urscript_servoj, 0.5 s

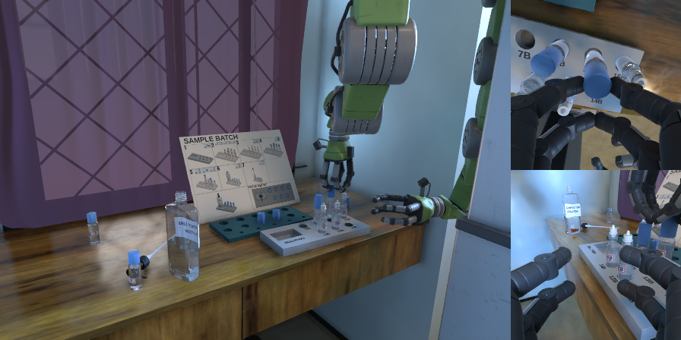R joints 52 -7 2 52 128 -148 14, 296 -124 850, 34 94 0, 94 -34 0, 43, tips 19 -29 146, 18 29 146, -18 29 146, -18 -29 146. L joints -36 -7 49 53 145 115 -78, 421 -67 889, -1 -5 -100, 22 -97 4, 17, tips 18 17 146, 18 -16 146, -18 -6 143, -18 5 142. Torso joints 833. Base. Camera -347 646 1206, 85 -47 -25, -48 -88 1
servoj([0.8999, -0.1152, 0.0407, 0.9110, 2.2408, -2.5915, 0.2433]) # right
rq_move(169) # right
set_thumb([0.019, -0.029, 0.146]) # right
set_index([0.018, 0.029, 0.146]) # right
set_middle([-0.018, 0.029, 0.146]) # right
set_ring([-0.018, -0.029, 0.146]) # right
servoj([-0.6361, -0.1273, 0.8546, 0.9294, 2.5222, 1.9989, -1.3668]) # left
rq_move(221) # left
set_thumb([0.018, 0.017, 0.146]) # left
set_index([0.018, -0.016, 0.146]) # left
set_middle([-0.018, -0.006, 0.143]) # left
set_ring([-0.018, 0.005, 0.142]) # left
set_torso([0.833])
set_base([0.000, 0.000, 0.0000])

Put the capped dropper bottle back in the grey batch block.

set_thumb([0.019, -0.030, 0.146]) # right
servoj([-0.6437, -0.1321, 0.8268, 0.9404, 2.5376, 1.9489, -1.3351]) # left
rq_move(251) # left
set_thumb([0.018, 0.003, 0.141]) # left
set_index([0.021, 0.003, 0.138]) # left
set_middle([-0.018, 0.002, 0.139]) # left
set_ring([-0.018, -0.004, 0.138]) # left
